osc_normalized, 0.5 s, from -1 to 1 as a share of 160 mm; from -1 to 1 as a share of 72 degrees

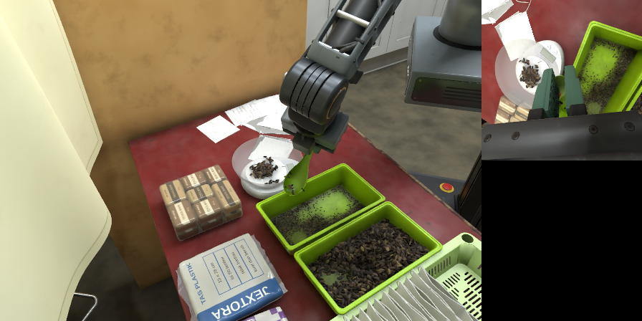R 331 413 859, 5 -50 -86, -97 20 -17, 11. Camera 246 921 1281, 32 -67 -67, -93 -35 -8

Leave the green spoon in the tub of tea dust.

[-0.270, 0.085, -0.194, 0.280, -0.022, -0.304, 1.00]
